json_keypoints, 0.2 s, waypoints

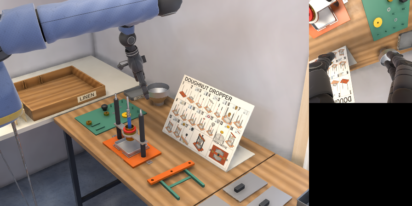R 788 -79 226, 25 -4 -97, 50 86 10, 148, tips 0 -86 177, 15 84 178, -15 84 178. Base. Camera -269 -1366 1036, 58 66 -48, 74 -67 -3
{"arm": {"points": [757.9, -74.6, 342.0, 746.2, -151.3, 217.8, 829.9, -6.7, 234.1], "thumb": [0.0, -86.1, 176.6], "index": [15.2, 84.4, 177.9], "middle": [-15.2, 84.2, 177.9]}, "base": [0.0, 0.0, 0.000]}

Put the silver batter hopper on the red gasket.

{"arm": {"points": [806.6, -49.6, 323.5, 785.4, -123.3, 198.6, 877.4, 16.9, 213.8], "thumb": [0.0, -87.0, 176.9], "index": [15.2, 84.8, 177.7], "middle": [-15.2, 84.6, 177.7]}}
